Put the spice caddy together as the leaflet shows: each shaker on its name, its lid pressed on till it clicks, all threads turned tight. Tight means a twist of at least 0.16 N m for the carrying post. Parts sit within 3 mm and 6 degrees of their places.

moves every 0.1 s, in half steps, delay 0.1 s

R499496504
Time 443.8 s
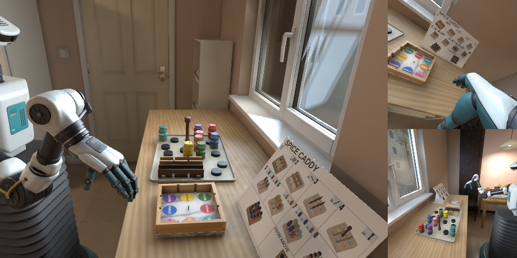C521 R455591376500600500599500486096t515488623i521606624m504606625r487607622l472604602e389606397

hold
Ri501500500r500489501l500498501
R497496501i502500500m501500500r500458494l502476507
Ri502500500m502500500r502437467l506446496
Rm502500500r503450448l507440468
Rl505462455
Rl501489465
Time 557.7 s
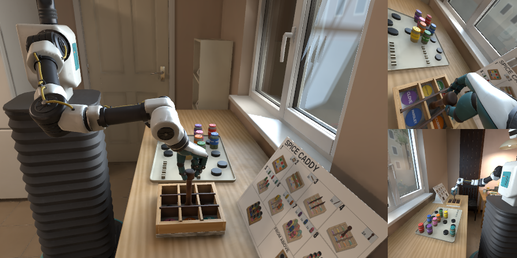C521 R503608421499600499579501561025t513527624i525567626m506566625r490540560l479539554e407558416

R498496506501574498500
R498496506501572498500
R498494506500576500500t507520494m500491497r499501499l500501499
R498496506500584500500
R500496506498592499500
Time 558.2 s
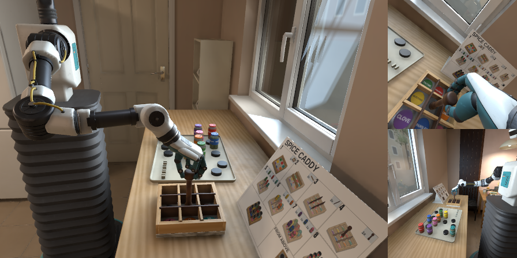C521 R502608421499600500600501499025t513526624i525567626m506566625r490541557l478541552e398559412

R500494506498600499500i497487496r500501499l500501499
R500494504498606499500
R500496504498610499500
R500494504498610499500
R500494504498610499500
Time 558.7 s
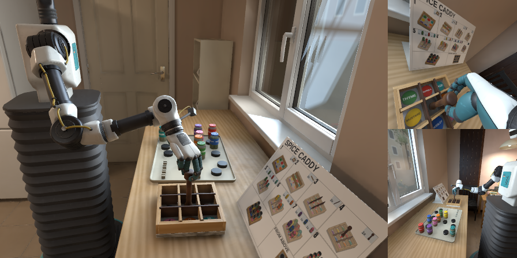C521 R502608422500600501560500420025t513526624i524567626m506566625r490542556l478542551e407580435

R501496503499610502500t509521494r500501500
R500496504499610502500t512521494
R502494505497598501500
R507494505496570499500t516520494i498487496m500496498
R507494503498542499500
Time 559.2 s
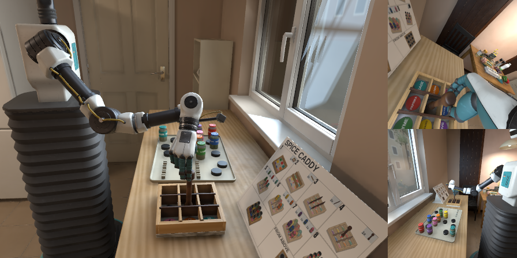C521 R501608422499600501474500403020t508529623i524566626m506561624r490543556l478542551e428577458

hold
R510494502499506497500t517518495i498486496m500498500
R509494499499502497500
hold
Rt513515496i497487496
R511494498499498497500t506506499i499495499m500499500
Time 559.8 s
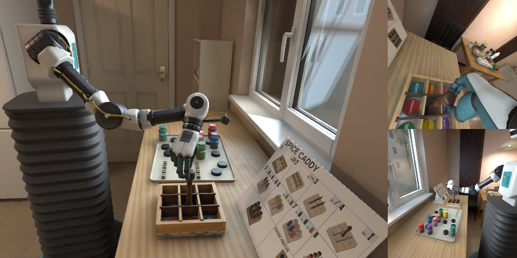C521 R501608422499600500463500407018t508530623i524566626m506561624r490543556l478542551e433574461

R510494495499492497500t500499500i500501500m500501500
R510494497499482497500t501497500i501503500m500503500
R507494498501472498500t502496500i500505500m500505500
R504496500500452500500t506492501i500509500m500510500r500499502l501498502
R502496501500432500500t509492501i499506500m500511501r500498506l500499503
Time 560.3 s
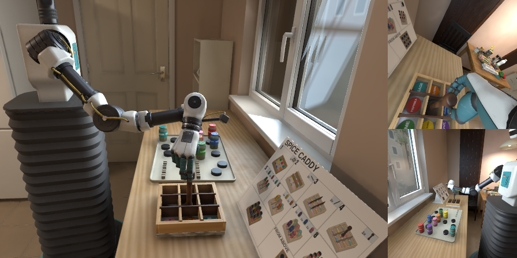C521 R503608421499600500484500401032t507523623i524572626m506568624r490543557l478542551e429577458

R497496501501422498500t510493501r500499505l501498506
R495494502501424498500t505505501i500495500m500498501r500499508l501498507
R495494502499444497500i500494499r500499505
R497494501498466499500t499507500i500494500m500495500
R499496502500484500500t499501500i500494500m500495500
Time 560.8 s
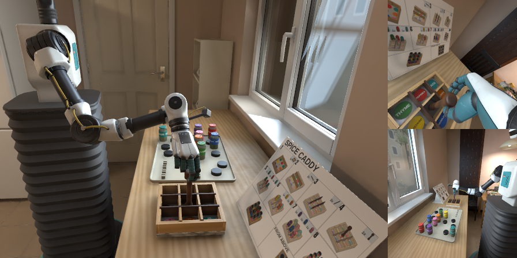C521 R502608421500600500536500407033t516523625i524570625m506571626r490540566l479539559e416582448

Rm500495500
R499498502500510500500i500494500m500495500
R497498501500524500500i500499500m500495500
R497498501500540500500m500495500
R497496501500554500500t501508499i499495499m500498499
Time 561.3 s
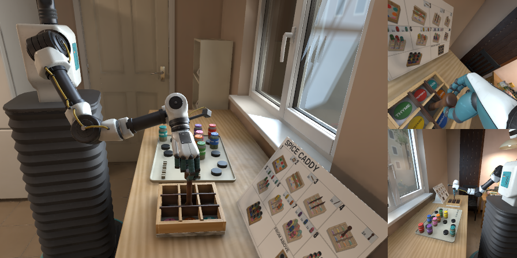C521 R502608421499600500526500403029t515521625i524566626m506564626r490540566l479539560e418582450

R499496504500562500500t502523494i498487496m500493496r500500498l500501498
R500496504500562500500t505536487i497482494m500487493r500500497l500500497
R499496502498558499500t507540484i497479492m499483492r500500497l501500497
R497496501498552499500t510539484m499482492r500500497l501501497
R497494501500540500500t514538484i496480492m499481491r500500497l501501497
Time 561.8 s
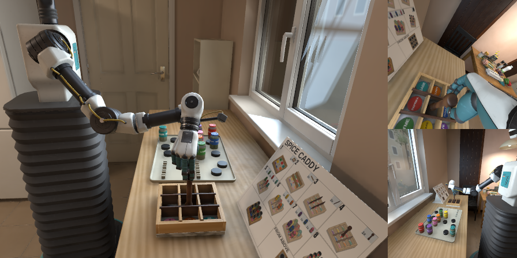C521 R503608421500600500479500402023t507526624i525563625m506564625r490540563l479539557e428577458

R497494501500526500500r500500497
R497494501500516500500t518537485r500500497l500500498
Rt519538484m498480491r500501497l500500498
hold
Rt521538484i495480492r500501498l500501498
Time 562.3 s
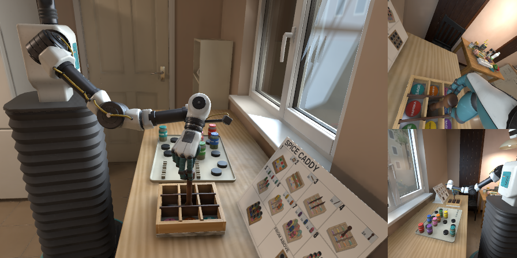C521 R503608421500600500463500407022t506526623i525562625m505564625r490541558l479540553e434573461

hold
Rt521539483m501483492r499501499
Rt517534487i497482493m502485493l500501500
R497496501500494500500t508515497i499492498m501494498r500501500
R497496501500484500500t499499500i500501500m500501500r501499500l500499500
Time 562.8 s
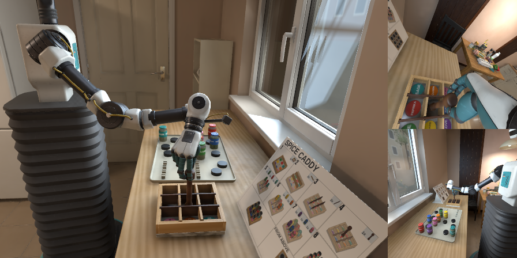C521 R502608422499600500463500407023t509526624i525563626m504563625r490542557l478541551e434573461

R500496500500478500500t498497500i499503500m499503500l500499500
R500496500500478500500t499496500i499504500m499505500
R497496501501484498500t503491499i500512499m500513500r500499502l500500503
Rt506493500i499510500m501511500r499500506l500499503
Rt506497500m502506500r499500505l501499506
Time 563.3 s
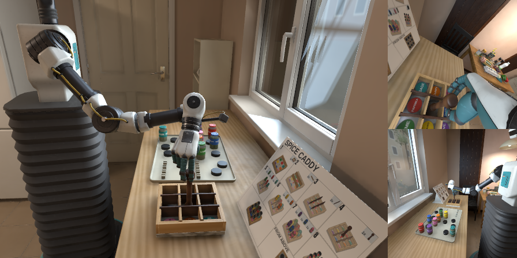C521 R503608421500600500479500402044t511516624i524575625m504575625r491540559l478540554e429577458

Ri499501500m502500500r500500503
Rt502502500r500500502l501500504
R497488503r500500502l500500502
R497470501r500500502
R503452503t501498500i500503500m501503500r500500502l500500501
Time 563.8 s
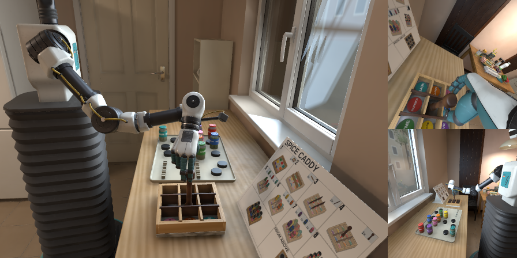C521 R503607422500600500479500402043t514517624i523576625m506575625r490540564l479539559e429577458

R518448509r500500502
R537454522
R557464541m500501500
R570470558500502500500
R568474575
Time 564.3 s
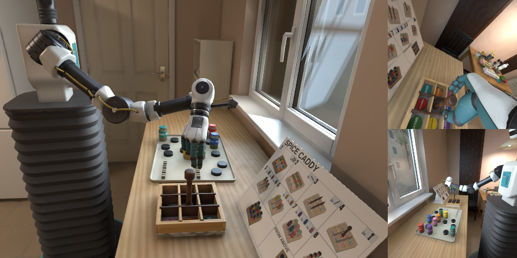C521 R512596427500600500479500402048t515515624i523578625m507578625r490540566l479539560e438569464

R553478586500500500500
R530478590
R510476587
R490478567
R482482542
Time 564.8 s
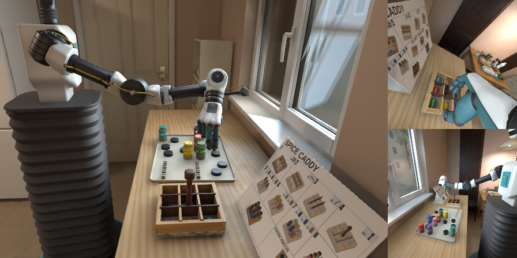C521 R522591448500600500478500402048t515515624i523578625m506579625r490540566l479539560e448555481

R487490519500498500500
hold
R497496501
hold
hold
hold
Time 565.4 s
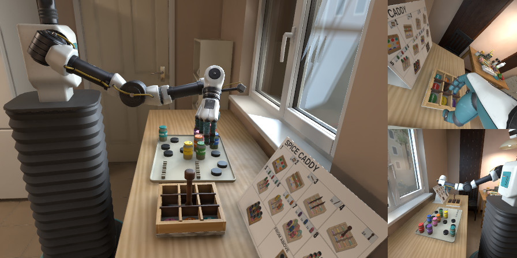C521 R521590452500600500479500402048t515515624i523578625m506579625r490540566l479539560e447558483

hold
R495496502
hold
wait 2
B497498503
B490493511
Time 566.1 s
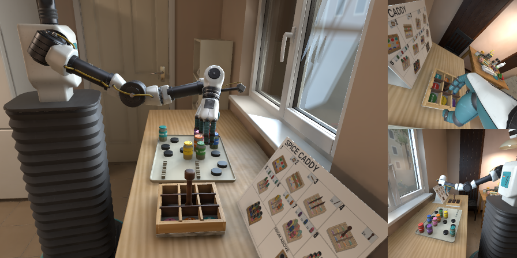C521 R520590452500600500479500402048t515515624i523578625m506579625r490540566l479539560e447558484

B482487520
R491494495 B474482527
B468478533
B465475537
B463472540
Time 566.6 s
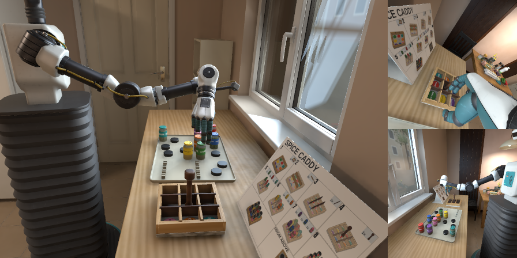C521 R516590455500600500488500401048t515515624i523578625m506579625r490540566l479539560e441559480

B462472541
B464474539
B468477534
B474482528
B481486521
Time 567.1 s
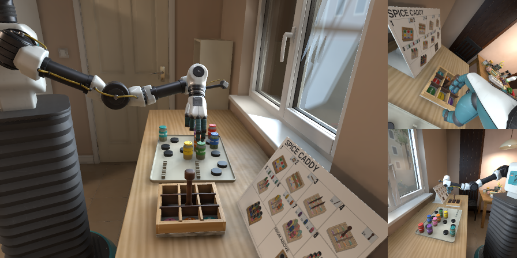C521 R510590459500600500502500400048t515515624i523578625m506579625r490540566l479539560e433558474

B489492512
hold
hold
hold
hold
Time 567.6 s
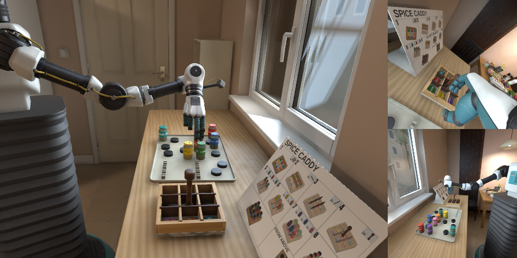C521 R510590461500600500505500400048t515515624i523578625m506579625r490540566l479539560e430558472

hold
hold
hold
hold
hold
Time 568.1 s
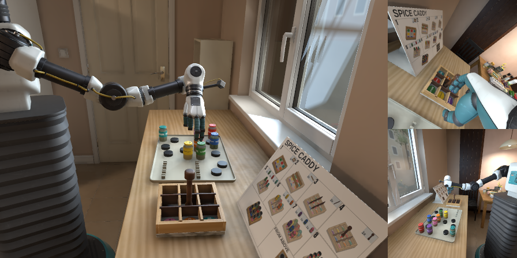C521 R509590460500600500505500400048t515515624i523578625m506579625r490540566l479539560e430558472

hold
hold
R496502499
R496512499e501514498
R496528500e503530499
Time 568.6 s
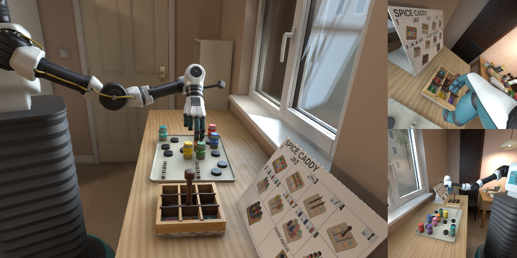C521 R510590460500600500505500400048t515515624i523578625m506579625r490540566l479539560e430558472

R496542500e503544499
R497550501e503546499
R497544501e503544499
R497540501e503544499
R497536501e504544500
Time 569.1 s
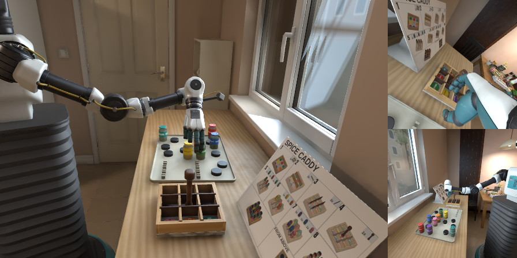C521 R510603460499600500505500400048t515515624i523578625m506579625r490540566l479539560e430569472

R496536500e504544500
R496536500e503544499
R496534500e504542500
R497534501e504542500
R497534501e504544500
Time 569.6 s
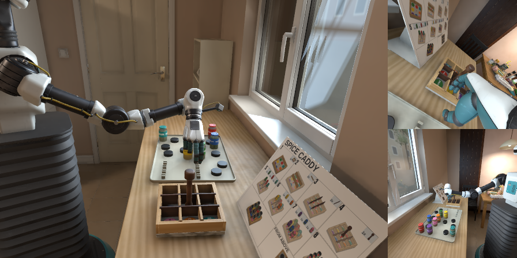C521 R509614461499600500505500400048t515515624i523578625m506579625r490540566l479539560e430581472

R497536501e504546500
R496536499e504546500
R496532499e505544498
R497528501e506542500
R497518501e508540501
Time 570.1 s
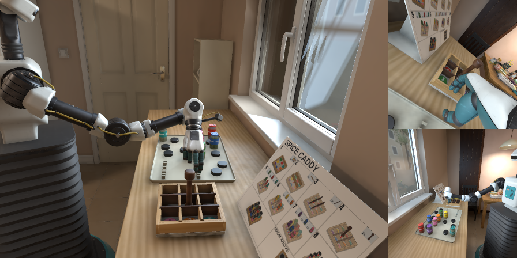C521 R509624460500600500505500400048t515515624i523578625m506579625r490540566l479539560e431593471

hold
hold
hold
hold
hold
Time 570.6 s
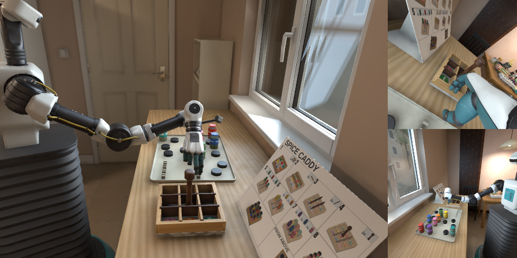C521 R510625460500600500505500400048t515515624i523578625m506579625r490540566l479539560e432599471

hold
R499488504500492500500
R500474506500482500500
R501462513500472500500
R504454523500466500500
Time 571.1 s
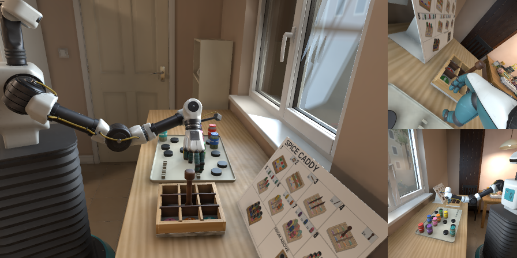C521 R510622461499600500514500401048t515515624i523578625m506579625r490540566l479539560e432599471

R508454531500462500500
R511456534500462500500
R508460537500462500500
R505460538501460498500
R504462540501460498500
